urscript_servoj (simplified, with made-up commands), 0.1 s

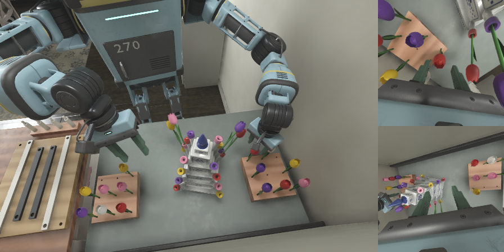R joints 111 31 -92 97 -94 72 74, 531 -79 402, 33 22 -92, -5 -97 -25, 52. L joints 69 44 -59 80 66 -92 141, 525 344 193, 0 0 -100, -93 -38 0, 52. Torso joints 503. Base. Camera 763 27 853, -52 11 -85, 26 97 -3
right: servoj([1.9454, 0.5325, -1.6099, 1.6957, -1.6326, 1.2615, 1.2849])
right: rq_move(134)
left: servoj([1.1975, 0.7754, -1.0303, 1.3911, 1.1577, -1.6082, 2.4559])
left: rq_move(135)
set_torso([0.503])
set_base([0.000, 0.000, 0.0000])

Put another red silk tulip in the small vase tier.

left: servoj([1.1945, 0.7709, -1.0308, 1.3828, 1.1543, -1.6021, 2.4531])
set_base([0.000, 0.000, 0.0002])
